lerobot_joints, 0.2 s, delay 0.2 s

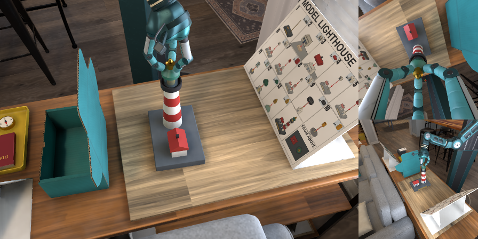R joints 88 33 78 36 -92 122, 156 -501 277, -1 0 -100, -92 39 1, 25, tips 0 -20 152, 19 11 152, -17 10 152. Torso joints 836. Base. Camera 343 -1026 792, -18 57 -80, 96 29 -1
{"j1.pos": 88.5, "j2.pos": 33.5, "j3.pos": 77.9, "j4.pos": 35.6, "j5.pos": -92.0, "j6.pos": 121.7, "grip.pos": 17, "thumb_x.pos": 0.0, "thumb_y.pos": -20.1, "thumb_z.pos": 152.2, "index_x.pos": 19.0, "index_y.pos": 11.0, "index_z.pos": 152.1, "middle_x.pos": -17.4, "middle_y.pos": 10.1, "middle_z.pos": 151.9, "t1.pos": 836.1, "forward.pos": 0.0, "left.pos": 0.0, "turn_left.pos": 0.0}

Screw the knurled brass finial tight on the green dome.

{"j1.pos": 89.0, "j2.pos": 44.4, "j3.pos": 57.0, "j4.pos": 40.8, "j5.pos": -111.5, "j6.pos": 82.1, "grip.pos": 18, "thumb_x.pos": 0.0, "thumb_y.pos": -21.3, "thumb_z.pos": 152.3, "index_x.pos": 18.3, "index_y.pos": 11.2, "index_z.pos": 152.2, "middle_x.pos": -18.5, "middle_y.pos": 10.3, "middle_z.pos": 152.2, "t1.pos": 836.0, "forward.pos": -0.1, "left.pos": 0.0, "turn_left.pos": 0.0}
